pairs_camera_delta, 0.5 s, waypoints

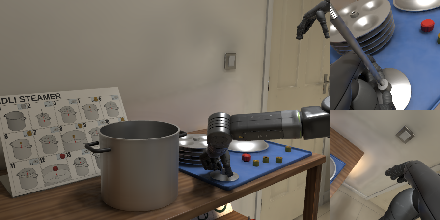R 600 -301 1331, 0 98 18, -64 -14 76, 96, tips 15 -12 123, 21 106 124, 4 106 125, -13 107 122, -28 104 102. L 191 205 1044, 32 90 28, 33 17 -93, 10, tips 17 -28 106, 18 -63 109, 6 -43 74, -10 -40 66, -21 -39 60. Base. Camera 403, 0 -98 -18

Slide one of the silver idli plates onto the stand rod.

R: position x=+0 y=+0 z=+0 | L: position x=+0 y=+0 z=+0 rotation rx=-0.1 ry=+0.0 rz=+0.0 grip=-10 thumb thumb_x=+3 thumb_y=-24 thumb_z=-12 index index_x=+5 index_y=+23 index_z=-14 middle middle_x=+0 middle_y=+0 middle_z=-5 ring ring_x=+0 ring_y=+0 ring_z=-5 little little_x=+1 little_y=+0 little_z=-3 | base forward=+0 left=+0 turn_left=+0.0
